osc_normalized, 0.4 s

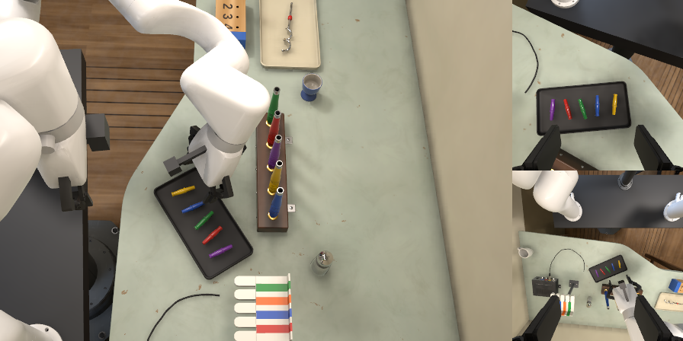R 274 -166 489, 0 0 -100, 0 100 0, 89. L 446 -50 150, -35 -13 -93, -34 94 0, 89. Camera 425 -502 1190, 12 40 -91, 99 -14 7

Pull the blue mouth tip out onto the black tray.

done
